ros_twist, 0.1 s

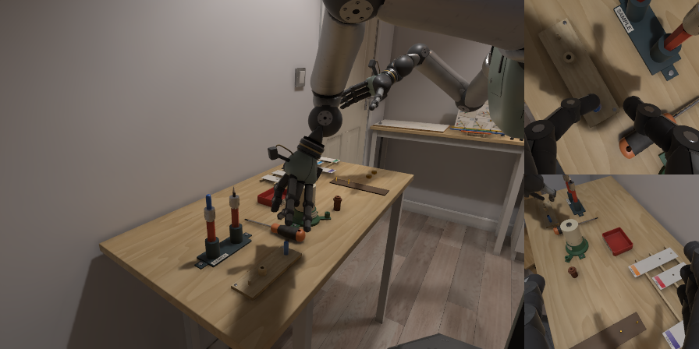R 485 -208 1116, 49 71 -51, 84 -55 4, 126, tips 0 -75 145, 23 74 147, 0 74 147, -23 74 147. L 531 310 920, 31 38 -87, 74 -68 -3, 22, tips 0 20 144, 23 -98 133, 0 -19 147, -23 -101 131. Base. Camera 249 885 1238, 47 -82 -34, -87 -49 -1

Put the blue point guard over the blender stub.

right_twist: {linear: {x: 0.001, y: -0.004, z: -0.001}, angular: {x: 0.00, y: 0.00, z: 0.00}}
right_gripper: {position: 0.126}
right_thumb: {thumb_x: 0.000, thumb_y: 0.000, thumb_z: 0.000}
right_index: {index_x: 0.000, index_y: 0.000, index_z: 0.000}
right_middle: {middle_x: 0.000, middle_y: 0.000, middle_z: 0.000}
right_ring: {ring_x: 0.000, ring_y: 0.000, ring_z: 0.000}
left_twist: {linear: {x: -0.079, y: 0.008, z: -0.159}, angular: {x: 0.03, y: -0.06, z: -0.05}}
left_gripper: {position: 0.021}
left_thumb: {thumb_x: 0.000, thumb_y: 0.000, thumb_z: 0.000}
left_index: {index_x: 0.000, index_y: 0.000, index_z: 0.000}
left_middle: {middle_x: 0.000, middle_y: 0.000, middle_z: 0.000}
left_ring: {ring_x: 0.000, ring_y: -0.015, ring_z: -0.001}
cmd_vel: {linear: {x: 0.000, y: 0.000}, angular: {z: 0.00}}
